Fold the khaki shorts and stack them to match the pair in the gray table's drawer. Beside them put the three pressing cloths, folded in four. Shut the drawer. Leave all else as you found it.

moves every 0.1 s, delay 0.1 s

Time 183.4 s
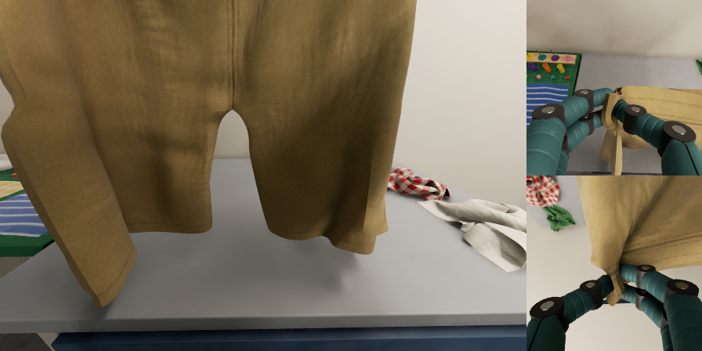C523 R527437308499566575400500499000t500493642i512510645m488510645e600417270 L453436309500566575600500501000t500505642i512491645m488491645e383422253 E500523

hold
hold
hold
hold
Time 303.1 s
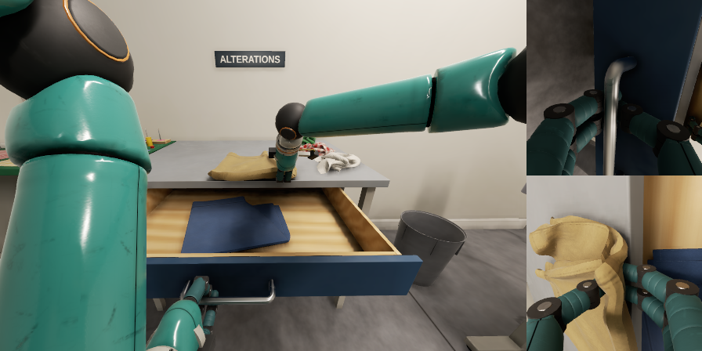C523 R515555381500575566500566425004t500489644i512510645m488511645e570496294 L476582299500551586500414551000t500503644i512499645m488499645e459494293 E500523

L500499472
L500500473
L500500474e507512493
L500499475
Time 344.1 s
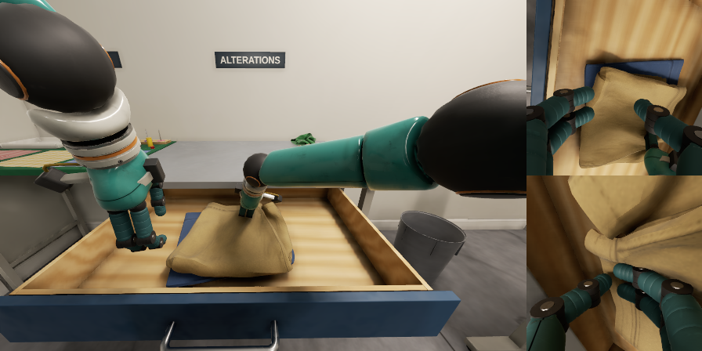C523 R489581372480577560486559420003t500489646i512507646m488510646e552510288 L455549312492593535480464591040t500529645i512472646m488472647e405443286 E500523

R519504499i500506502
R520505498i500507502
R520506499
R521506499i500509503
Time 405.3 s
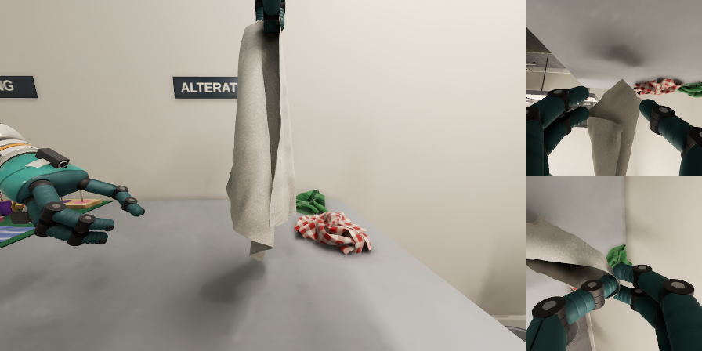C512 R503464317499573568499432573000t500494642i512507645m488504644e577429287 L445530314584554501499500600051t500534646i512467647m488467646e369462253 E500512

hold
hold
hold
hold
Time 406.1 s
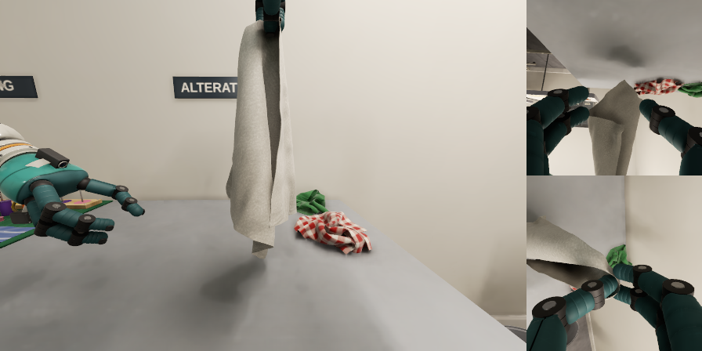C512 R503464317499573568499432573000t500494642i512507645m488504644e577429287 L445530314584554501499500600051t500534646i512467647m488467646e369462253 E500512

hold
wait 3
R501500503501494500500 L501498503500502498500t500499500i500501500m500501500
R502500506501488500500 L502496505500504496500m500500501
R503500507500485500500 L503495506500505495500t500496499i500503500m500503500
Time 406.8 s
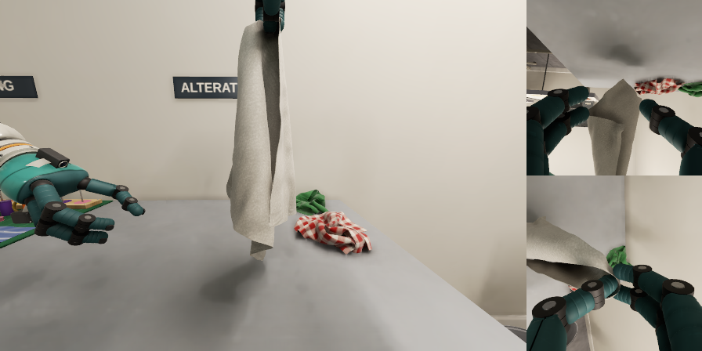C512 R503464317495573568495432573000t500494642i512507645m488504644e581431287 L445530315585553499501500600050t500534646i512467647m488467646e370463255 E500512

R503499507500484500500 L503494507500505495500t500498500i500502500m500502500
R502500507500484500500 L503495507500505495500t500496499i500503499m500503499
R502500507500485500500 L504495506499505495500t500500501i500501500m500501500
R503500507500485500500 L504494506499504495500t500499500i500501500m500501500
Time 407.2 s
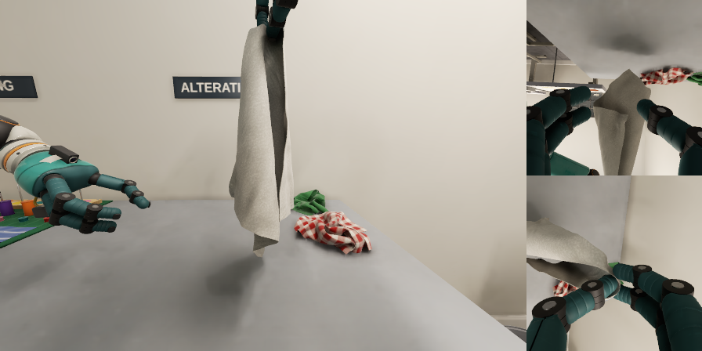C512 R504464320480573565478432570000t500494642i512507645m488504644e590436286 L446527318588546492509500600044t500531645i512470646m488469646e372466260 E500512

R503499507500484500500 L506494505500504496500
R502500507500484500500 L510494503500503498500
R502500507500485501500e517509495 L514492502500501499500
R502500507500485501500 L516491502
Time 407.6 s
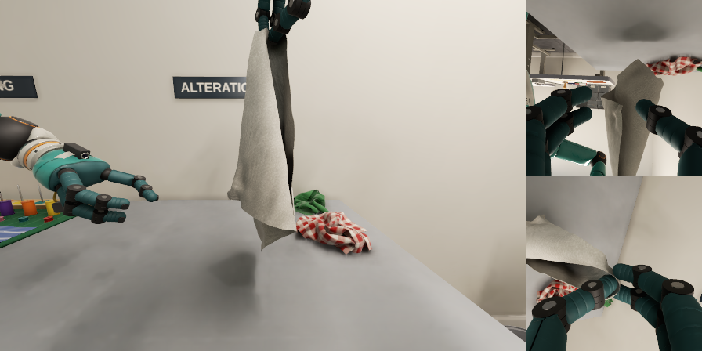C512 R504464323465573558462432563000t500494642i512507645m488504644e598441284 L450524319590542487514500599044t500531645i512470646m488470646e374467263 E500512

R502499507501485500500 L517490501500500499500t500501500
R503501508500485500500 L518491500
R502500508500485500500 L518490501
R502500508500485500500 L518491501
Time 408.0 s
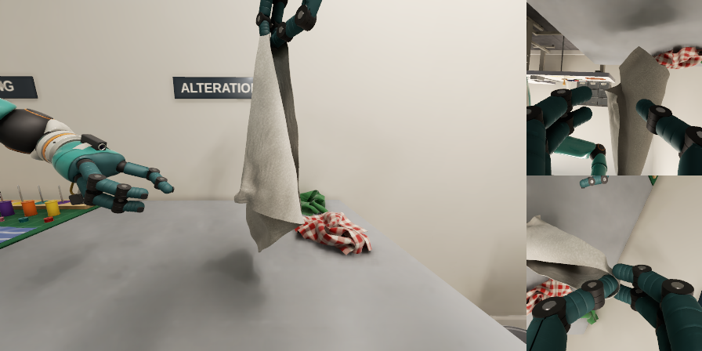C512 R505464326452573549449432553000t500494642i512506645m488504645e603446283 L458520319590541487514500599044t500531645i512470646m488470646e376467265 E500512

R502500507500484500500 L518491501
R502500507500484500500 L519491500
R502500507501486500500 L517491501
R501500504501491500500 L510494501
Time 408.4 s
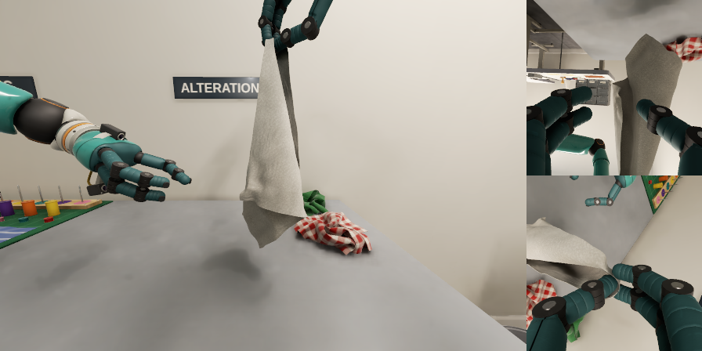C512 R506464329442573536439432539000t500494642i512506645m488504645e604451284 L466516320590541487514500599045t500531645i512470646m488470646e377465267 E500512

L503498500
hold
R500500500
L500500500
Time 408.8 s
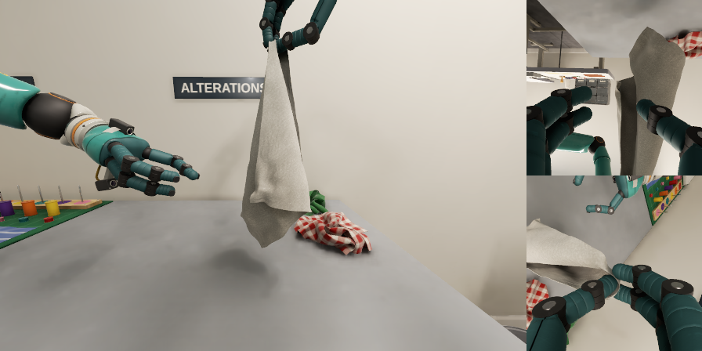C512 R506464330440573534437431536000t500494642i512506645m488504645e604451284 L467515320590541487514500599045t500531645i512470646m488470646e378465267 E500512

hold
hold
hold
hold
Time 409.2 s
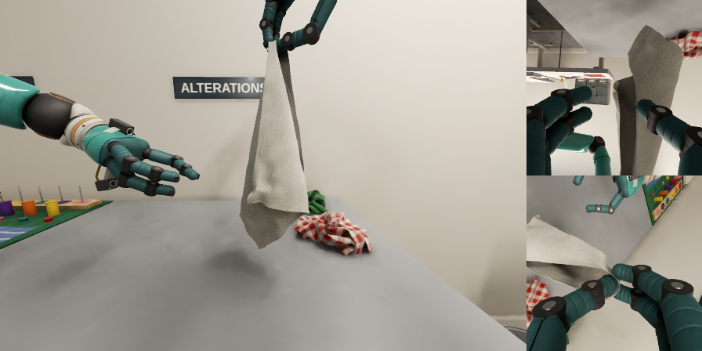C512 R506465330440573534437431536000t500494642i512506645m488504645e604452284 L467515320590541487514500599045t500531645i512470646m488470646e378465267 E500512

hold
hold
hold
hold
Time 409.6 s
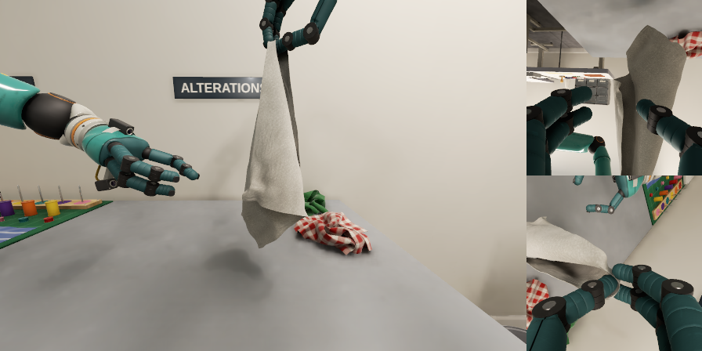C512 R506465330440573534437431536000t500494642i512506645m488504645e604452284 L467515320590541487514500599045t500531645i512470646m488470646e378465267 E500512

hold
hold
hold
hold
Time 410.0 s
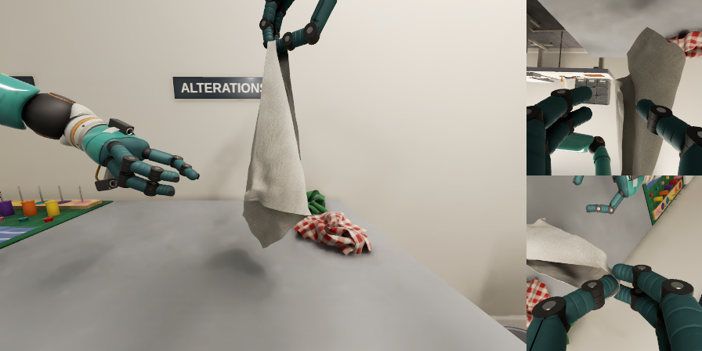C512 R506465330440573534437431536000t500494642i512506645m488504645e604451284 L467515320590541487514500599045t500531645i512470646m488470646e378465267 E500512

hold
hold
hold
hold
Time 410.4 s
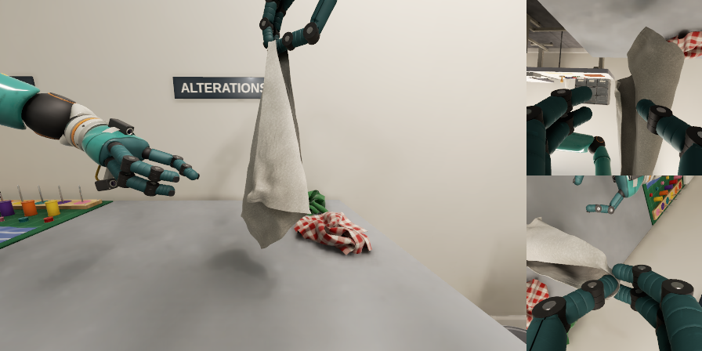C512 R506465330440573534437431536000t500494642i512506645m488504645e604451284 L467515320590541487514500599045t500531645i512470646m488470646e378465267 E500512

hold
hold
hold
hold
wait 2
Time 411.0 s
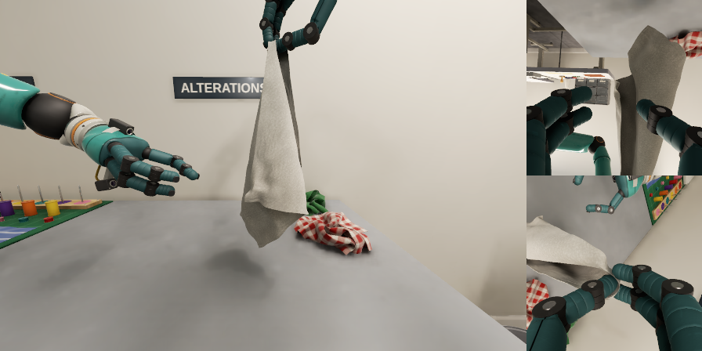C512 R506465330440573534437431536000t500494642i512506645m488504645e604451284 L467515320590541487514500599045t500531645i512470646m488470646e378465267 E500512

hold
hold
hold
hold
L513499500e505496506
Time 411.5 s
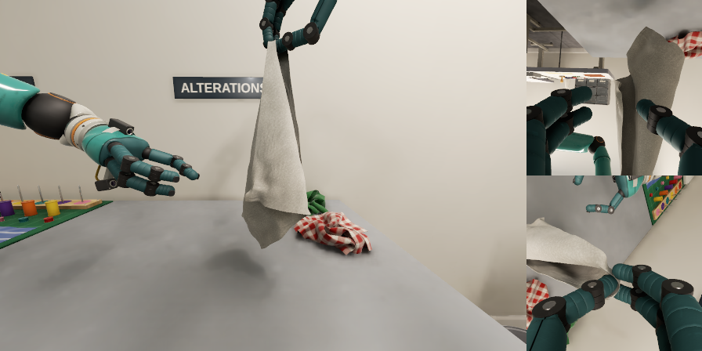C512 R506465330440573534437431536000t500494642i512506645m488504645e604451284 L467515320590541487514500599045t500531645i512470646m488470646e378465267 E500512

L526497501t500495499i500504499m500504499
L531497501t500497500i500503500m500503500
L530497500t500495499i500504499m500504499
L530497500t500487497i500510498m500510498
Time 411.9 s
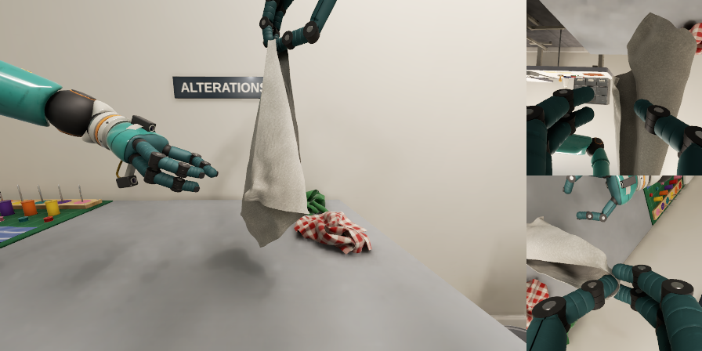C512 R506464330440573534437431536000t500494642i512506645m488504645e604451284 L479514320590541487514500599038t500528645i512473646m488473646e382464273 E500512

L529498500t500496501i500504501m500504501
L527503499t500499501i500502501m500503501
L524507498t500500501i500501501
L521509497t500501500i500499500m500499500
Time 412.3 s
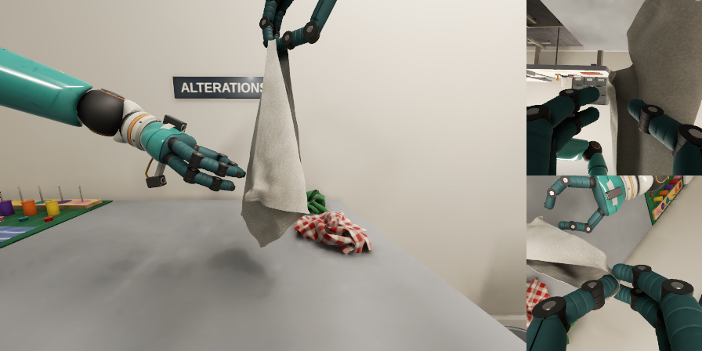C512 R506464330440573534437431536000t500494642i512506645m488504645e604451284 L491515320590541487514500599028t500523645i512477646m488478646e387466278 E500512

L520510497i500500501m500500501
L515507498t500497499i500502499m500503499
L509504499t500499500i500502500m500502500
L506503499t500497499i500503499m500503499
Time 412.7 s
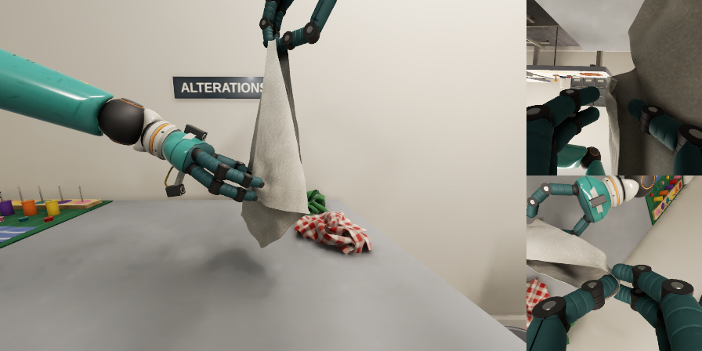C512 R506464330440573534437431536000t500494642i512506645m488504645e604451284 L498518319590541487514500599025t500521645i512479646m488479646e391468281 E500512

L505503499t500502501i500499500m500499500
L503502499t500501501i500500501m500500501
hold
hold
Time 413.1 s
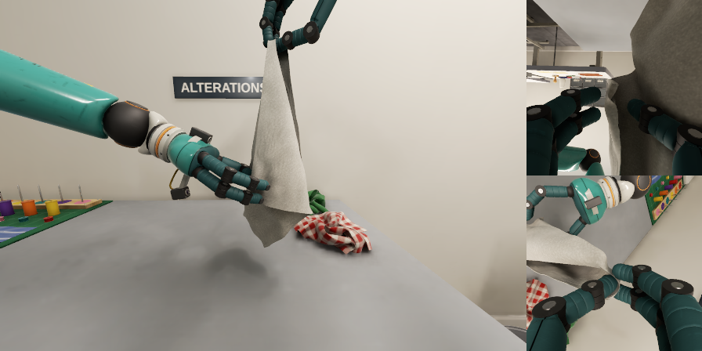C512 R506464330440573534437431536000t500494642i512506645m488504645e604451284 L499519318590541487514500599027t500522645i512479647m488479647e392469282 E500512

Lt500496500i500504500m500504500
Lt500495500i500506500m500506500
Lt500495500i500506500m500506500
Lt500495500i500506500m500506500
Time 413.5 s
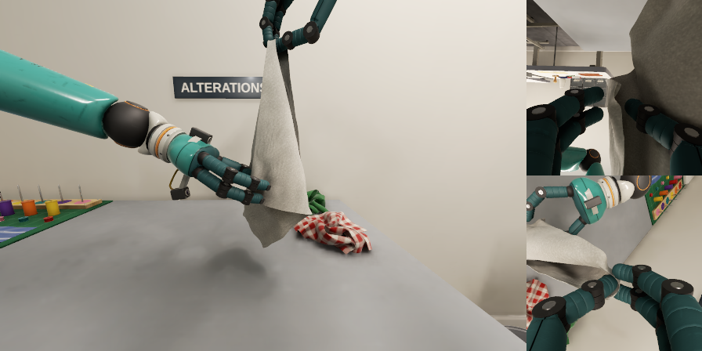C512 R506464330440573534437431536000t500494642i512506645m488504645e604451284 L499519318590541487514500599018t500518645i512483647m488484647e392469282 E500512

Lt500495500i500506499m500506499
Lt500495500i500506499m500506499
Lt500495500i500506500m500506500
Lt500495500i500505500m500505500
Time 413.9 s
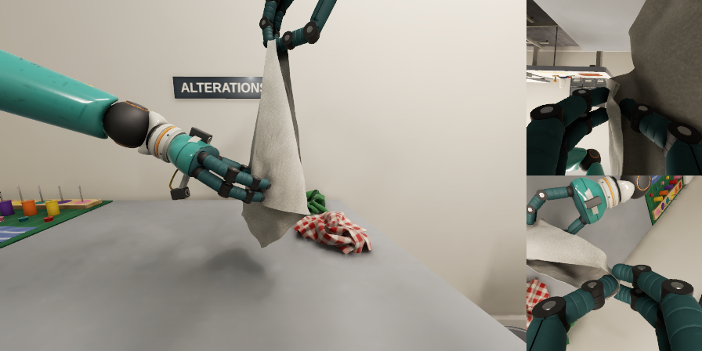C512 R506464330440573534437431536000t500494642i512506645m488504645e604451284 L499519318590541487514500599005t500512645i512490646m488490647e392469282 E500512

L501500500t500495500i500505500m500505500
Lt500495500i500505500m500504500
Lt500497499i500503499m500503499
Lt500488494i500510496m500510496
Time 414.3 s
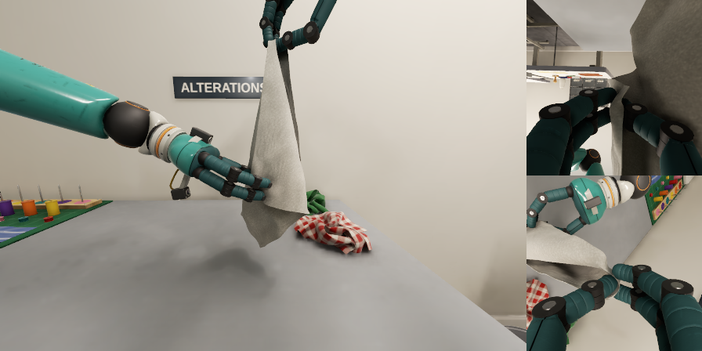C512 R506464330440573534437431536000t500494642i512506645m488504645e604451284 L500519318590541487514500599000t500507646i512495647m488494647e392469282 E500512

Lt500478487i500518491m500518491
Lt500474484i500521489m500521489
hold
hold
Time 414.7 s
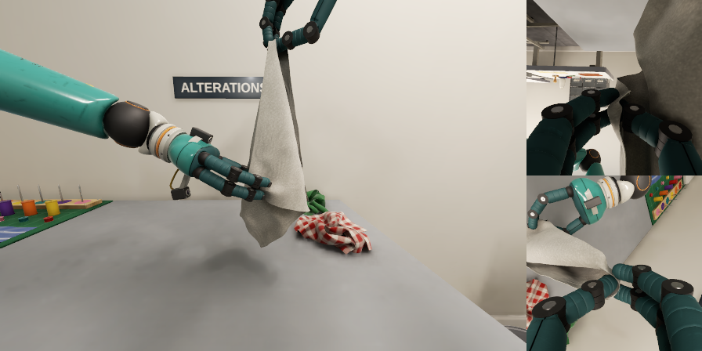C512 R506464330440573534437431536000t500494642i512506645m488504645e604451284 L500519318590541487514500599000t500505644i512497646m488497646e392469282 E500512

Lt500477485
hold
hold
hold
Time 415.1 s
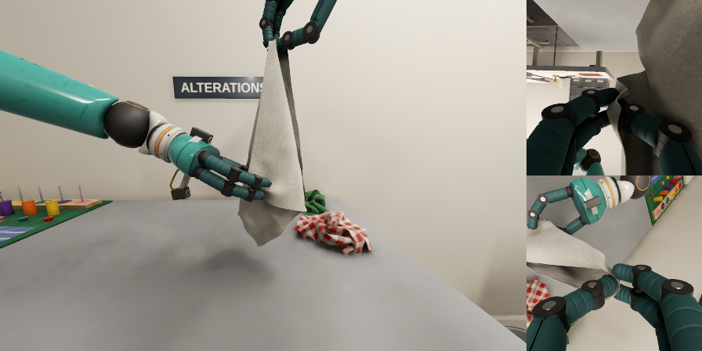C512 R506464330440573534437431536000t500494642i512506645m488504645e604451284 L500519318590541487514500599000t500505644i512497646m488498646e392469282 E500512

hold
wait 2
R501500502499502499500 L495499503501499502500
R502501505498504499500 L490498506502499505500
R502502506498505500500 L488498507503498506500
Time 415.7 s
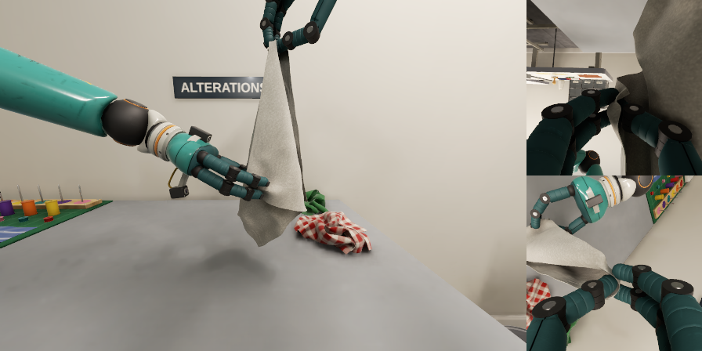C512 R506464331442574535437432538000t500494642i512506645m488504645e603451284 L498518320589544488513499599000t500505644i512497646m488498646e391466281 E500512

R503504506498506500500 L488498507503498506500e499482497
R503504507498507500500 L486497508503498507500
R503503508498507500500 L484495510504497508500
R503505509497508500500e497494500 L482495511504496509500
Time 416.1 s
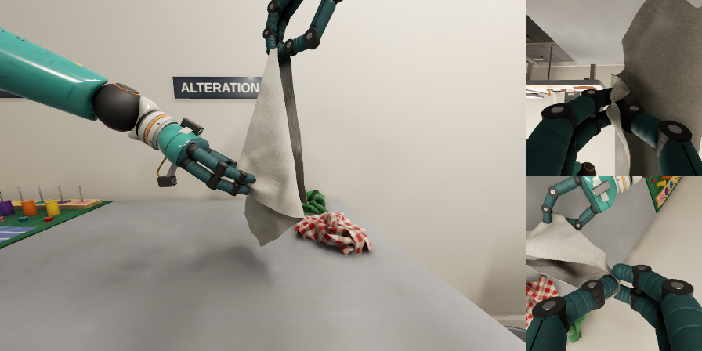C512 R508466334445575538441434547000t500494642i512506645m488504645e603451284 L491518323584553494510495599000t500504644i512497646m488498646e390459279 E500512

R503506510496510500500e496495501 L482494512504496511500
R504506511496511500500 L480493514505496512500
R504509512496511500500 L478492515505496512500
R503510512496512500500 L477490517506496513500
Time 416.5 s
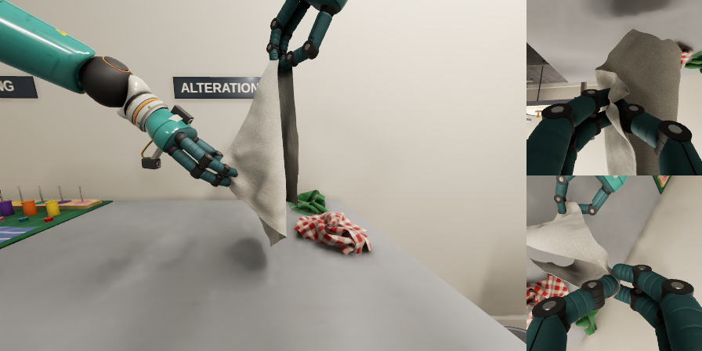C512 R509469339452577541450437559000t500495642i512506645m488504644e601449285 L482515329574567503505490599000t500504644i512497646m488498646e390449277 E500512

R503511513496513499500m500485492 L476489518506495515500
R502512514496514499500i500483492 L476487518506495515500
R501513514496514500500 L477487519506495515500
R500514514495514500500 L477486520507494516500
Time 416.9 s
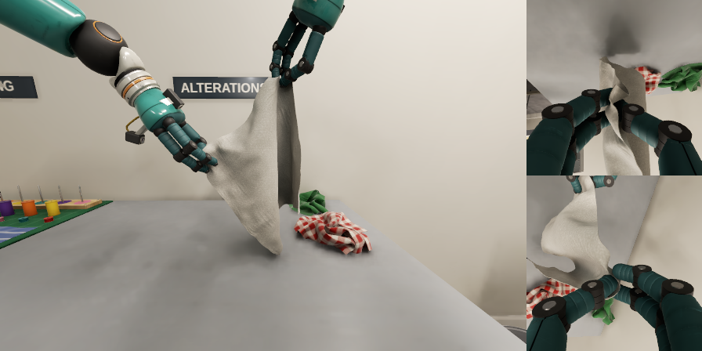C512 R510475345461580545463442572000t500494642i512506645m488504644e597450288 L471510338557581515501481598000t500504644i512497646m488498646e393438274 E500512

R499515514495514500500 L478485520507494516500t500478486
R498515514496514500500 L480485519506495515500
R497516513496513499500 L482486518506495515500
R497515512496512499500 L484486518506495514500e512486499
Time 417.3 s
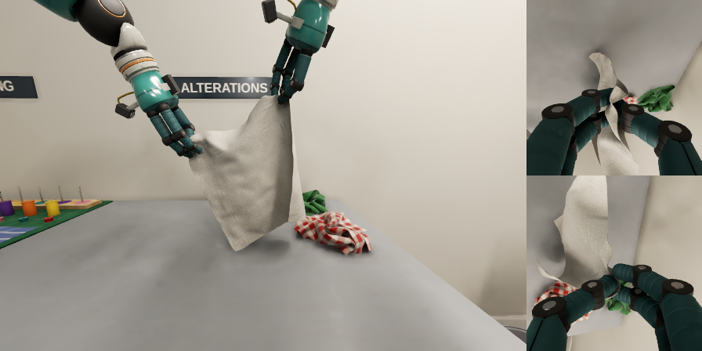C512 R510482351471584546478447582000t500495642i512507645m488504644e591451291 L462504346536589528498471596000t500503643i512497646m488498646e399428272 E500512

R497514511496512500500 L485486517506496513500e509492501
R496514510496511500500 L487487515505496512500e507496502
R495513509497510500500 L489487514505496511500e507497503
R495512508497509500500 L491490513504496510500e507499504
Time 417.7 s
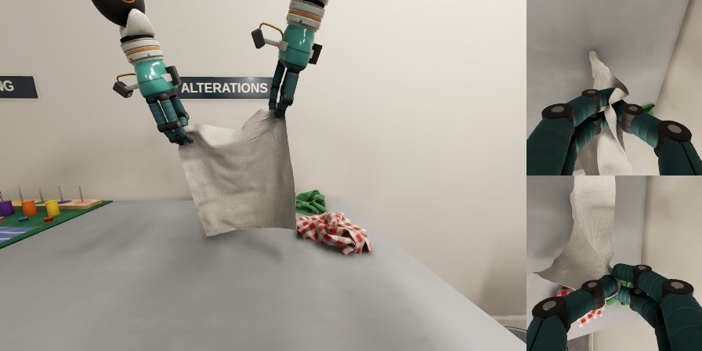C512 R508488356479587545493452588000t500495642i512507645m488503644e584452294 L455498354517591537498463593000t500503643i512497646m488498646e403426273 E500512

R495510507498508500500 L493491512504497509500
R496510507498507500500 L493493510503498508500
R497508506498506500500 L494491509503498507500
R496507504498505500500 L495493508503498506500
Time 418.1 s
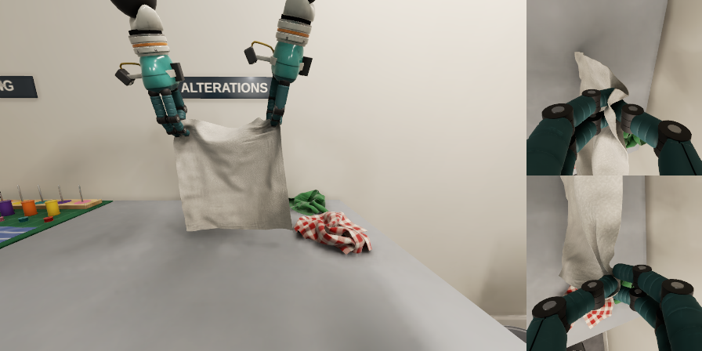C512 R507492358484588544502456590000t500495642i512507645m488503644e579453296 L452495358505591541499458591000t500503643i512497646m488498646e407424275 E500512

R496506504499504500500e491498502 L496494507502498505500e505499502
R497504503499503500500 L498496504501498503500e502501502
hold
R500500499500500500500
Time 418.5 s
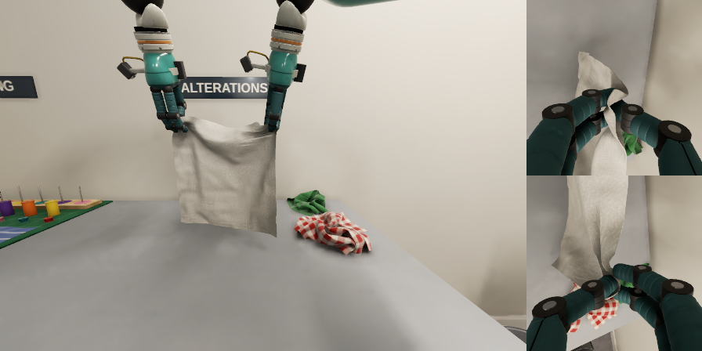C512 R505494360486589543506457590000t500495642i512507645m488503644e577453296 L451493360500590543499457590000t500503643i512497646m488497646e408424275 E500512

hold
hold
hold
hold
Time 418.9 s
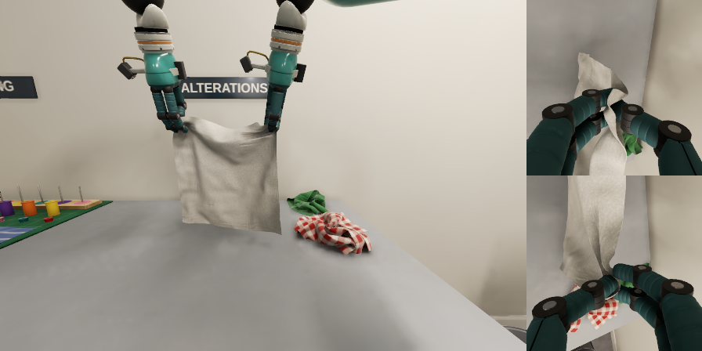C512 R505494359486589544506457590000t500495642i512507645m488503644e577453296 L451493360500590543499457590000t500503643i512497646m488497646e408424275 E500512

E501502
E506517
E514542
E521563
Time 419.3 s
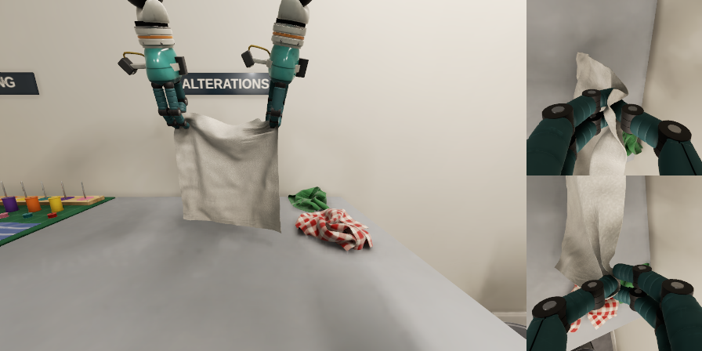C516 R508492359487589544508457590000t500495642i512507645m488503644e578451294 L454492361501590543501457590000t500503643i512497646m488497646e409423277 E501515

E521565
E515545
hold
hold
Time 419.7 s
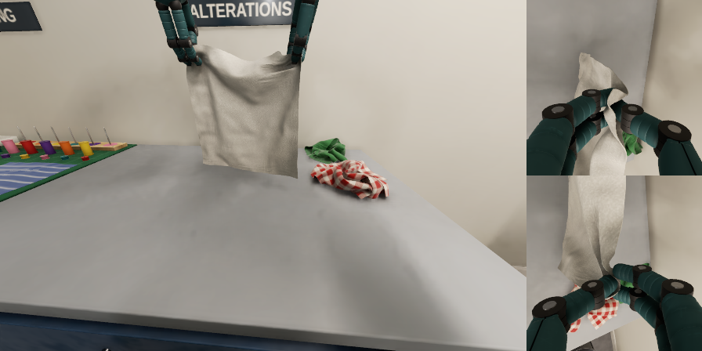C528 R518487359491589545515457589000t500495642i512507645m488503644e583446289 L464486364504590543508457590000t500503643i512497646m488497646e413417284 E505528

hold
hold
hold
hold
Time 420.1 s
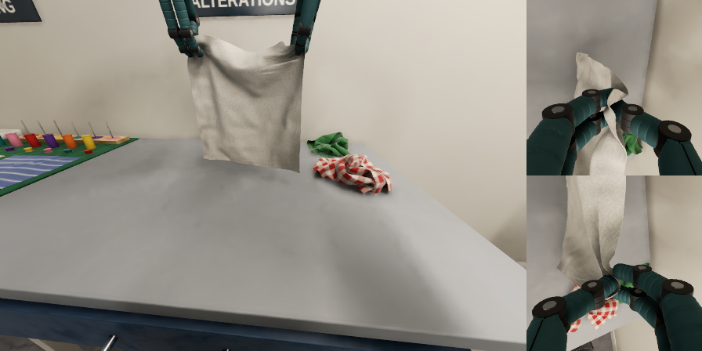C529 R518487359491589545515457589000t500495642i512507645m488503644e583446288 L464486365504590543508457590000t500503643i512497646m488497646e413417285 E506529

hold
hold
hold
hold
R503502511501500500500 L500502511501500497500
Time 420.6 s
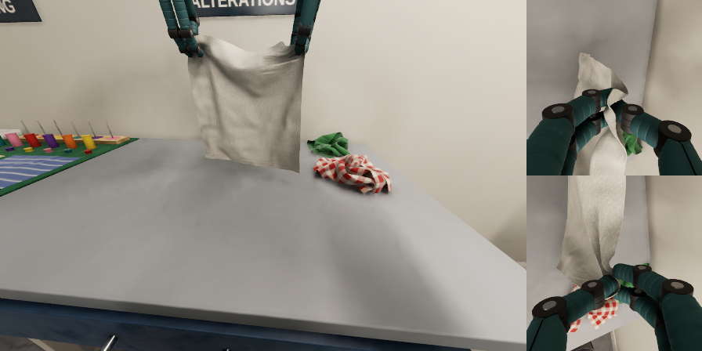C529 R518487359491589545515457589000t500495642i512507645m488503644e583446288 L464486365504590543508457590000t500503643i512497646m488497646e413417285 E506529

R506503522 L500504522502500495500
R507505527502500500500 L500505527502500494500
R506505526503500500500 L500504526501500493500
R505506520 L500506521501500494500
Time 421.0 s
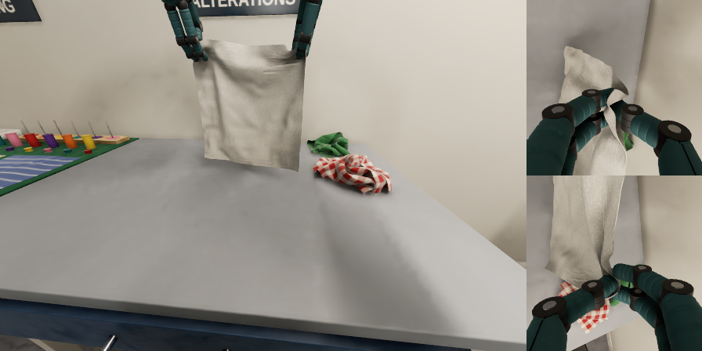C529 R521489369491588547515454588000t500495642i512507645m488503644e580449290 L464488375512589545504454589000t500503643i512497646m488498646e414423289 E506529

R504508512502501499500 L500509513502500495500
R502513497 L499514497501500496500
R499518481 L497517481
R498519468499500501500e522504494 L496519467499501499500
